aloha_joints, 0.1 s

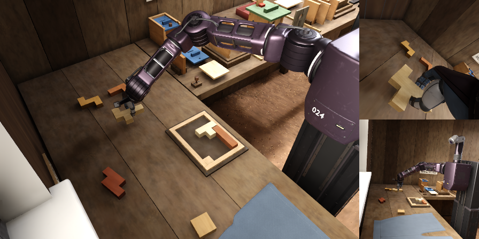R joints 88 71 -118 79 58 -74 118, 427 -550 71, 0 0 -100, -11 -99 0, 22, tips 13 21 104, 20 56 105, 5 56 105, -8 35 48, -18 34 44. Torso joints 703. Base. Camera 707 179 795, -40 -57 -72, -81 58 -1
[1.531, 1.240, -2.052, 1.370, 1.010, -1.293, 2.054, 0.28, 0.013, 0.021, 0.104, 0.020, 0.056, 0.105, 0.005, 0.056, 0.105, -0.008, 0.035, 0.048, -0.018, 0.034, 0.044, 0.703, 0.000, 0.000, 0.000]

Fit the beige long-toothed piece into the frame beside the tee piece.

[1.568, 1.396, -2.055, 1.653, 0.830, -1.219, 1.913, 0.10, 0.014, 0.037, 0.100, 0.019, 0.048, 0.103, 0.005, 0.048, 0.103, -0.008, 0.035, 0.048, -0.018, 0.035, 0.043, 0.703, 0.000, 0.000, 0.000]
